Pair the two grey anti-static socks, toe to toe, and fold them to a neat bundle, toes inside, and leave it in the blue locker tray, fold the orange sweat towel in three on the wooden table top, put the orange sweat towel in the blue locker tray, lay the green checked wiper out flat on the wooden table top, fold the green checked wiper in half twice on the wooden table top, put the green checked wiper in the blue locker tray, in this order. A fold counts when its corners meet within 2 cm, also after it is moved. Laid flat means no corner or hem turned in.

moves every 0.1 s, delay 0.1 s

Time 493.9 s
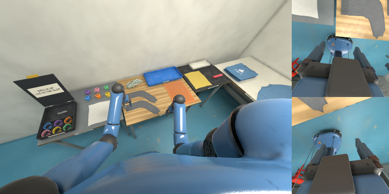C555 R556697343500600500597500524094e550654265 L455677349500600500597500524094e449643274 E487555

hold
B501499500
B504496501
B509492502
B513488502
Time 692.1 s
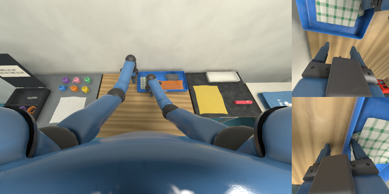C563 R508710369499600500462499592070e536635296 L472687391501600500502500400070e458622313 E500563

R493501502499505499500
R493501502499505499500
R492501503499504500500
R493501502499504500500
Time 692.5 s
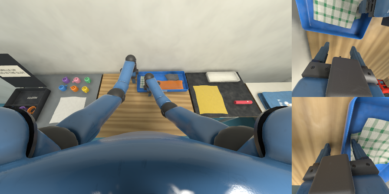C563 R505710370500600500468500595070e534634298 L472687391501600500502500400070e458622313 E500563

R496501501
R498501500500501500500
hold
hold
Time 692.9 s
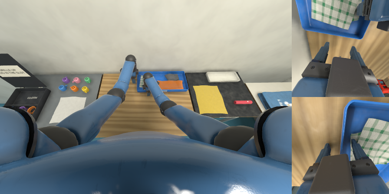C563 R503710371500600500472500596070e533633299 L472687391501600500502500400070e458622313 E500563

R506501497499497500500
R511501495499494500500
R513501494499492500500
R513499494499494500500
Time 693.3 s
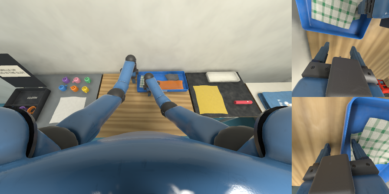C563 R506710370499600500466500594070e535635297 L472687391501600500502500400070e458622313 E500563

R509488496500502499500
R503475499500511499460
R497469501500518500460 L498498499
R495471503500522500460 L496495499
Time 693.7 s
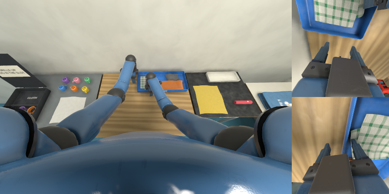C563 R508703369500600500473500596070e536637294 L472686391501600500502500400070e458622312 E500563

R491479505500527499500 L493492498
R487486508500531499460 L491490497
R486490509500533499471 L489489498
R486490509501533499500 L489488498
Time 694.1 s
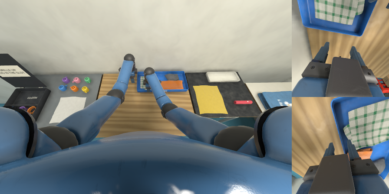C563 R504695371501600500516500599030e533633298 L469683390501600500502500400070e456624311 E500563

R486490509501533500500 L489489497
R486490509501533500500 L489489497
R486490509501533499500 L490488497
R486490509501533499500 L490488497
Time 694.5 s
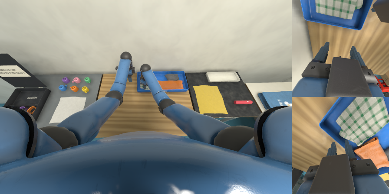C563 R498690375502600501562498578030e529628303 L464678389501600500502500400070e454625310 E500563

R486490509501533500500 L489488497
R486490509500533500500 L489488497
R486490508500533499500 L490489497
R487490508501531499500 L490490498
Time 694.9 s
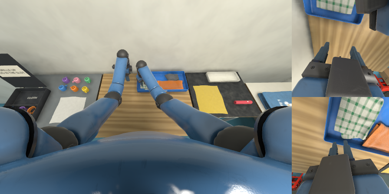C563 R492686379504600500592497538022e524621308 L459673388501600500502500400070e452626309 E500563

R490492507501525500500 L492491498
R492494505501518500500 L494493498
R496497502500510500500
R499498500500503500500
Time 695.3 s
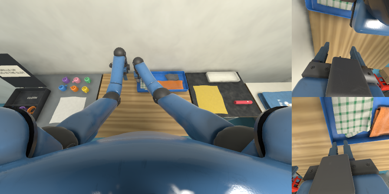C563 R487683382505600500600495505022e521616312 L456669387501600500502500400070e451626309 E500563

hold
R500500500
hold
hold
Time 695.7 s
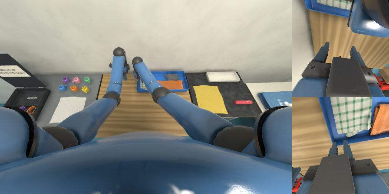C563 R487683382505600500600496504022e521616312 L456669387501600500502500400070e450626309 E500563

hold
hold
L500499499
R500499499
L500499499
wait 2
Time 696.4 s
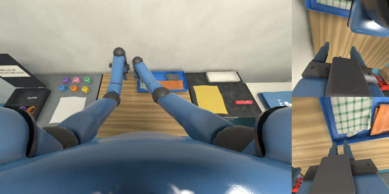C563 R487683382504600500600496504022e521616311 L456669387501600500502500400070e451627309 E500563

hold
R500502499 L500502500
R500509499e500509500 L500508500e500509500
R500517500e500518500 L500517500e500518500
R500523500e500522500 L500523500e500523499
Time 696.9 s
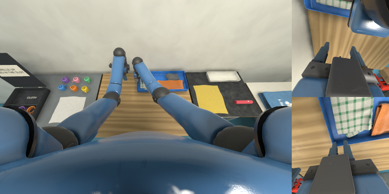C563 R487683382505600500600495504022e521616312 L456669387501600500502500400070e450627309 E500563

R500524501e500520501 L500525500e500522499
R500523500e500519501 L500524500e500521499
R500520500e500520500 L500520499e500520500
R500514499e500521499 L500513499e500519501
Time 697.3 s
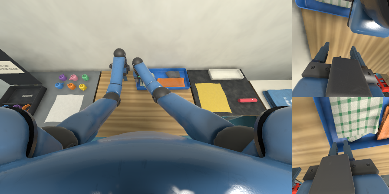C563 R487685382504600500600496504022e521616311 L456671387501600500502500400070e450627308 E500563

R500506499e500514499 Le500512501
hold
R500499500
hold
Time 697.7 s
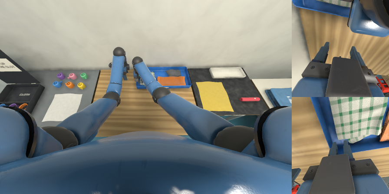C563 R487683382505600500600496504022e521616311 L456669387501600500502500400070e450627309 E500563

L500501500
R500502500
R500509500
R500516501
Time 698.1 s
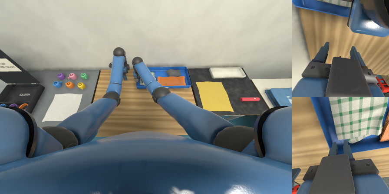C563 R487685382504600500600496504022e521616312 L456669387501600500502500400070e450626309 E500563

R499519501
R499519501
R499517500
R501514500500500500478
